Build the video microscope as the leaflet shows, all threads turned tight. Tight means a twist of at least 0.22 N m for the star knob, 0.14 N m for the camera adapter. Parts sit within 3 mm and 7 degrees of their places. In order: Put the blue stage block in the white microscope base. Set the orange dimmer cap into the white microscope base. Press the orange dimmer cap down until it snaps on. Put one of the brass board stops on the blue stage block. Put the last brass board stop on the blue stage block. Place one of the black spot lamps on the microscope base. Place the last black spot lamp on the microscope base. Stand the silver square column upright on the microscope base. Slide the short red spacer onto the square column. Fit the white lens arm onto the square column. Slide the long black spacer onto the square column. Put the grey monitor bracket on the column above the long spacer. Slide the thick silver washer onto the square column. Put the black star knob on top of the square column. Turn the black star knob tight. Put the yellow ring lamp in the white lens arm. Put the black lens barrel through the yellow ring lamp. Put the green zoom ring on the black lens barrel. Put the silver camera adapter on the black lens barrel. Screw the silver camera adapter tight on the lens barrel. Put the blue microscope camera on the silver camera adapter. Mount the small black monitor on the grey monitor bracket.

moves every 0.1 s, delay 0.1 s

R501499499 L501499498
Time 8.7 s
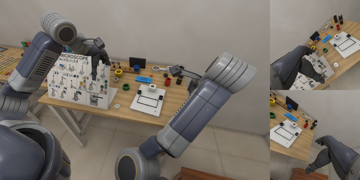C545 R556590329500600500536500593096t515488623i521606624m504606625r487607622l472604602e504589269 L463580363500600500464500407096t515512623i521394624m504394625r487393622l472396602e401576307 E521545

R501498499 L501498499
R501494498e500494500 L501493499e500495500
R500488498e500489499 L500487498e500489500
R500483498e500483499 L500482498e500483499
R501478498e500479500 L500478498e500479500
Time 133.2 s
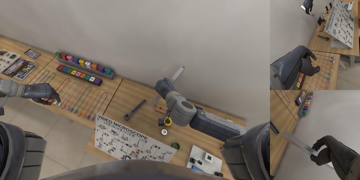C561 R542635330544570556427492568015t515531624i523561625m507561625r490543556l478542551e611605254 L400639311500600500407500464014t515474625i515433625m506457574r490460566l478461559e394606235 E500560

B491482473
B487475463
B483469453
R504499497 B480463445
B478459438
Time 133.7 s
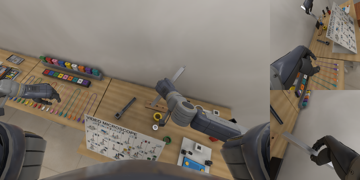C561 R543635329544570556427492568015t515531624i523561625m507561625r490543556l478542551e613605253 L401639311500600500407500464014t515474625i515433625m506457574r490460566l478461559e395607234 E500560

B475455432
B473452427
B472450423
B471449422
B471449422
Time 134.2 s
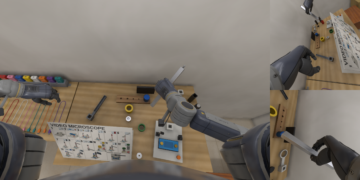C561 R542635329544570556427492568015t515531624i523561625m507561625r490543556l478542551e612605254 L400639311500600500407500464014t515474625i515433625m506457574r490460566l478461559e394606234 E500560

B472450424
B473452426
B474455431
B477459437
B480464445
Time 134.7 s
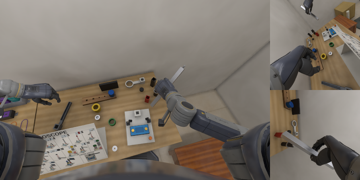C561 R541635329544571556427492568015t515531624i523561625m507561625r490543556l478542551e610605254 L400638311500600500407500464014t515474625i515433625m506457574r490460566l478461559e393606234 E500560

B484469453
B487475462
B491482473
B495489484
hold
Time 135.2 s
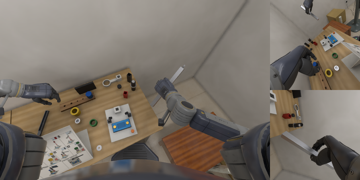C560 R541635330544570556427492568015t515531624i523561625m507561625r490543556l478542551e611605254 L399638312500600500407500464014t515474625i515433625m506457574r490460566l478461559e393606236 E500560

hold
hold
hold
hold
hold
